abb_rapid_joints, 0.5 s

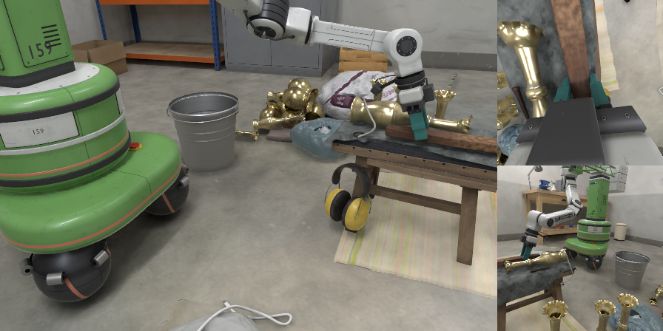R joints 111 -52 -106 55 -59 -61 24, 864 318 339, 34 -3 -94, -9 -100 0, 37. Torso joints 40. Camera 826 -673 739, -37 80 -47, 92 39 -4
MoveAbsJ [110.7,-52.3,-105.9,54.7,-59.0,-61.4,24.2], vmax, fine, tool0;
g_MoveTo 36.6;
Set_torso [40.2];

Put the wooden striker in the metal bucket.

MoveAbsJ [102.4,-55.8,-109.7,74.2,-57.5,-77.6,17.9], vmax, fine, tool0;
g_MoveTo 0.4;
